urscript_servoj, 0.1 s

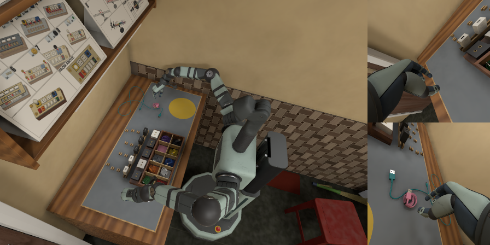R joints 123 52 23 65 14 -44 -89, 579 -432 86, 0 0 -100, 77 64 0, 13, tips 13 22 105, 12 57 106, 5 36 62, -8 34 55. L joints 160 32 6 119 21 -1 -24, 501 291 160, 0 0 -100, -100 0 0, 14, tips 13 -21 104, 13 -58 105, 5 -37 62, -8 -34 55. Torso joints 639. Base. Camera 292 559 1224, 4 -59 -81, -97 -21 10
servoj([2.1544, 0.9012, 0.4079, 1.1296, 0.2519, -0.7701, -1.5549]) # right
rq_move(215) # right
set_thumb([0.013, 0.022, 0.105]) # right
set_index([0.012, 0.057, 0.106]) # right
set_middle([0.005, 0.036, 0.062]) # right
set_ring([-0.008, 0.034, 0.055]) # right
servoj([2.8001, 0.5504, 0.0977, 2.0807, 0.3739, -0.0170, -0.4233]) # left
rq_move(211) # left
set_thumb([0.013, -0.021, 0.104]) # left
set_index([0.013, -0.058, 0.105]) # left
set_middle([0.005, -0.037, 0.062]) # left
set_ring([-0.008, -0.034, 0.055]) # left
set_torso([0.639])
set_base([0.000, 0.000, 0.0000])

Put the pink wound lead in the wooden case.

servoj([2.1595, 0.9004, 0.4074, 1.1366, 0.2546, -0.7657, -1.5529]) # right
rq_move(213) # right
set_thumb([0.013, 0.021, 0.105]) # right
rq_move(210) # left
set_thumb([0.013, -0.021, 0.105]) # left
set_index([0.012, -0.058, 0.105]) # left
set_base([0.000, 0.000, -0.0003])
